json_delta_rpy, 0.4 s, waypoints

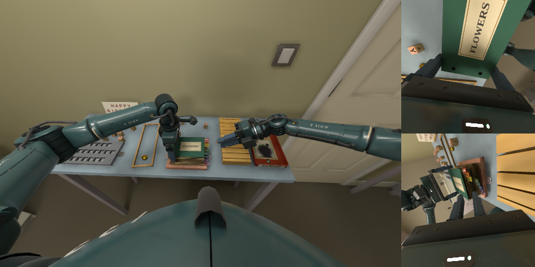R 464 -66 955, -2 87 -49, -1 -49 -87, 20. L 460 130 919, -1 0 -100, -100 -3 1, 107. Base. Head 3 46. Camera 110 4 1371, 70 3 -72, 5 -100 0

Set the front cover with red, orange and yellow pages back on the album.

{"right": {"rotation": {"roll": 0.1, "pitch": 0.1, "yaw": 0.0}}, "left": {"position": {"x": 0.0, "y": 0.0, "z": -10.9}, "rotation": {"roll": -0.1, "pitch": 0.4, "yaw": 0.0}, "grip": 0.85}, "head": {"pan": -0.1, "tilt": 0.0}}
